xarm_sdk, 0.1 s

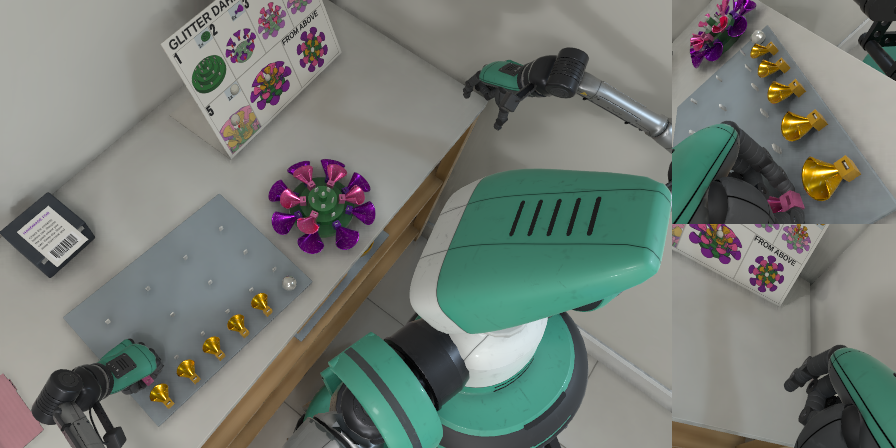R 388 -331 1032, -1 -1 -100, 100 -1 -1, 52, tips 15 1 125, 15 92 126, 6 43 74, -10 40 66, -22 39 59. L 357 467 828, 1 1 -100, -17 98 1, 3, tips 15 -33 125, 16 -59 125, 6 -43 74, -10 -40 66, -22 -39 60. Camera 27 384 1938, 31 -32 -89, -59 -80 8
right.set_servo_cartesian([387.7, -331.2, 1032.1, -179.4, 0.4, 89.6])
right.set_gripper_position(457)
right.move_thumb(14.6, 1.2, 124.8)
right.move_index(15.0, 92.2, 125.9)
right.move_middle(6.2, 43.5, 74.5)
right.move_ring(-9.8, 40.2, 65.9)
right.move_little(-21.5, 39.3, 59.5)
left.set_servo_cartesian([356.9, 467.5, 827.6, 179.7, 0.5, -170.0])
left.set_gripper_position(22)
left.move_thumb(15.0, -33.4, 124.6)
left.move_index(15.7, -58.7, 125.4)
left.move_middle(5.8, -43.2, 74.2)
left.move_ring(-9.9, -40.1, 65.9)
left.move_little(-21.5, -39.0, 59.7)

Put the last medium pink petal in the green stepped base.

right.set_servo_cartesian([387.8, -331.4, 1032.1, -179.4, 0.4, 89.6])
right.move_thumb(15.3, 1.0, 124.1)
right.move_index(14.9, 92.3, 125.9)
right.move_middle(6.3, 43.5, 74.6)
right.move_ring(-9.9, 40.3, 66.4)
right.move_little(-21.2, 39.1, 59.9)
left.set_servo_cartesian([357.1, 467.5, 849.8, 179.7, 0.5, -170.0])
left.set_gripper_position(0)
left.move_thumb(16.0, -46.3, 120.6)
left.move_index(17.6, -48.8, 121.7)
left.move_middle(5.8, -43.1, 71.1)
left.move_ring(-9.9, -40.1, 63.0)
left.move_little(-20.5, -39.0, 57.7)
